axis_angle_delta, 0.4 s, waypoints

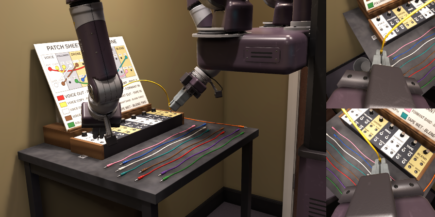R 384 -79 110, 53 45 -72, 74 -66 14, 6. L 389 273 109, 60 -42 -68, -63 -77 -8, 6. Base. Camera -342 953 409, 58 -78 -24, -80 -59 -3

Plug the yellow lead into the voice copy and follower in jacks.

right position: 0.4 3.2 -0.1; rotation: 0.68 -0.11 -0.72 15.1; gripper: 0.0
left position: 2.0 -3.9 -0.1; rotation: -0.73 -0.10 0.67 9.8; gripper: 0.0
base: 0.0 0.0 0.0
